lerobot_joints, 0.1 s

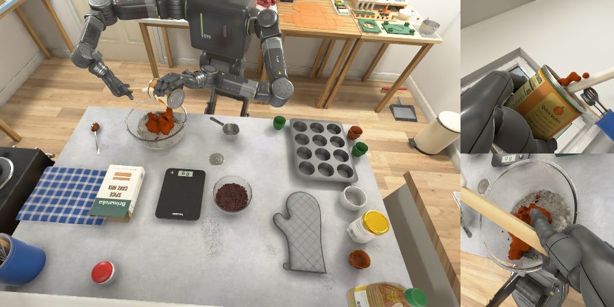R joints 92 57 -98 82 133 -75 27, 436 -224 183, -67 57 -47, 71 32 -63, 0, tips 64 98 75, 23 44 58, 5 45 53, -13 42 47, -28 38 45. L joints 62 31 -76 116 -33 -58 75, 545 -6 294, 91 -20 -36, -29 31 -91, 57, tips 17 -10 123, 21 -84 124, 4 -81 125, -12 -82 121, -28 -87 109. Torso joints 381. Base. Camera 1067 416 865, -55 -17 -82, -35 94 4
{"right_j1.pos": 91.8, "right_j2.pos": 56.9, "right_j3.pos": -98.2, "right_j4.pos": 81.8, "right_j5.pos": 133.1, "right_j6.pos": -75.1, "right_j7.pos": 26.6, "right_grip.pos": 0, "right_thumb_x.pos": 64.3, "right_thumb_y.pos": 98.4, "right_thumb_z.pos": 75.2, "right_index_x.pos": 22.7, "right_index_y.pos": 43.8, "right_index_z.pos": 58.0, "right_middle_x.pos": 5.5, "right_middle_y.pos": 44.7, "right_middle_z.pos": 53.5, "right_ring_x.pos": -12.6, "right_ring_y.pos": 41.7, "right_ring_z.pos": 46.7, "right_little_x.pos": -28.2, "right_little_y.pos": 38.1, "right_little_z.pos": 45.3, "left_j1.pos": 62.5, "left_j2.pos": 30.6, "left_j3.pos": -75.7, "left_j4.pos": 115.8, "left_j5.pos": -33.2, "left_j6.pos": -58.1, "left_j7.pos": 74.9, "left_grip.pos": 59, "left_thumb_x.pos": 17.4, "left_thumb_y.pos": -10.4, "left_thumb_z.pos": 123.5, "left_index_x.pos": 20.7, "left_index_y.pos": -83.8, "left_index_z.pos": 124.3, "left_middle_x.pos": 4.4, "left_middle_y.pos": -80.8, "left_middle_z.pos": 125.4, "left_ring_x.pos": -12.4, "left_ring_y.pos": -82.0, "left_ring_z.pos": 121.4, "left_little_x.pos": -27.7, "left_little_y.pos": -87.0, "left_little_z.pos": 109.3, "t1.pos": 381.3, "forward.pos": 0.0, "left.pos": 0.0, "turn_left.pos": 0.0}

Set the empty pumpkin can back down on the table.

{"right_j1.pos": 91.0, "right_j2.pos": 55.6, "right_j3.pos": -98.5, "right_j4.pos": 78.1, "right_j5.pos": 136.2, "right_j6.pos": -81.5, "right_j7.pos": 27.3, "right_grip.pos": 0, "right_thumb_x.pos": 64.3, "right_thumb_y.pos": 95.2, "right_thumb_z.pos": 79.4, "right_index_x.pos": 23.3, "right_index_y.pos": 45.1, "right_index_z.pos": 56.5, "right_middle_x.pos": 5.5, "right_middle_y.pos": 46.7, "right_middle_z.pos": 53.2, "right_ring_x.pos": -12.5, "right_ring_y.pos": 43.2, "right_ring_z.pos": 46.7, "right_little_x.pos": -28.1, "right_little_y.pos": 37.9, "right_little_z.pos": 45.0, "left_j1.pos": 61.1, "left_j2.pos": 30.5, "left_j3.pos": -76.6, "left_j4.pos": 114.1, "left_j5.pos": -41.7, "left_j6.pos": -56.7, "left_j7.pos": 78.6, "left_grip.pos": 44, "left_thumb_x.pos": 18.9, "left_thumb_y.pos": -50.2, "left_thumb_z.pos": 114.5, "left_index_x.pos": 20.3, "left_index_y.pos": -60.4, "left_index_z.pos": 121.4, "left_middle_x.pos": 3.8, "left_middle_y.pos": -69.7, "left_middle_z.pos": 123.4, "left_ring_x.pos": -12.6, "left_ring_y.pos": -77.7, "left_ring_z.pos": 120.8, "left_little_x.pos": -27.7, "left_little_y.pos": -85.8, "left_little_z.pos": 109.6, "t1.pos": 382.3, "forward.pos": 0.0, "left.pos": 0.0, "turn_left.pos": 0.0}
